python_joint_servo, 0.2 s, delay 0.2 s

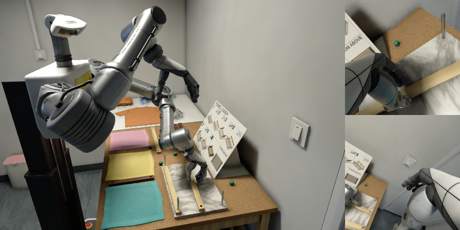R joints 73 78 -28 118 -96 101 -126, 499 -260 515, 0 0 -100, 100 0 0, 104, tips 9 -10 133, 25 112 135, 7 113 135, -11 113 131. L joints 68 16 -91 90 45 -79 109, 589 -88 45, -24 -5 -97, -95 -20 24, 28, tips 15 -29 134, 25 -73 135, 7 -73 136, -11 -73 132. Torso joints 785. Base. Camera 465 -1010 771, 3 92 -39, 100 -4 -2
right.servo_j([1.281, 1.365, -0.487, 2.061, -1.677, 1.756, -2.202])
right.gripper.move(0.104)
right.move_thumb(0.009, -0.010, 0.133)
right.move_index(0.025, 0.112, 0.135)
right.move_middle(0.007, 0.113, 0.135)
right.move_ring(-0.011, 0.113, 0.131)
left.servo_j([1.194, 0.278, -1.590, 1.566, 0.783, -1.372, 1.910])
left.gripper.move(0.028)
left.move_thumb(0.015, -0.029, 0.134)
left.move_index(0.025, -0.073, 0.135)
left.move_middle(0.007, -0.073, 0.136)
left.move_ring(-0.011, -0.073, 0.132)
torso.move(0.785)
base.move(0.000, 0.000, 0.000)

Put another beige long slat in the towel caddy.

right.servo_j([1.280, 1.366, -0.487, 2.062, -1.677, 1.756, -2.201])
left.servo_j([1.202, 0.280, -1.629, 1.593, 0.726, -1.368, 1.942])
left.gripper.move(0.033)
left.move_thumb(0.015, -0.026, 0.134)
left.move_index(0.025, -0.075, 0.136)
left.move_middle(0.007, -0.076, 0.136)
left.move_ring(-0.011, -0.075, 0.132)
